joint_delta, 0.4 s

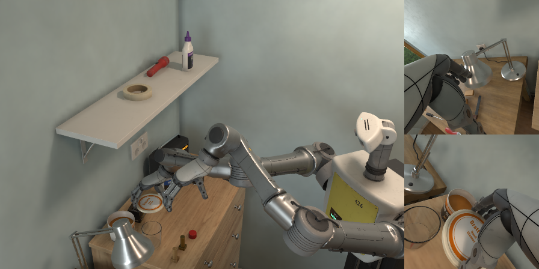R joints 108 7 127 79 -75 -52 -56, 716 -464 148, 2 0 -100, 95 -30 2, 104, tips 9 -12 132, 25 114 134, 7 116 135, -11 113 131. L joints 106 19 -57 76 65 -101 73, 688 -121 421, 0 0 -100, -100 0 0, 104, tips 9 10 133, 25 -112 135, 7 -113 135, -11 -113 131. Torso joints 801. Camera 1028 794 1211, -34 -80 -50, -92 38 2

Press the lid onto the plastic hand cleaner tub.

R422536458257417527714492t497513502i499488503m500491501r500495501 L500500500501500499500500
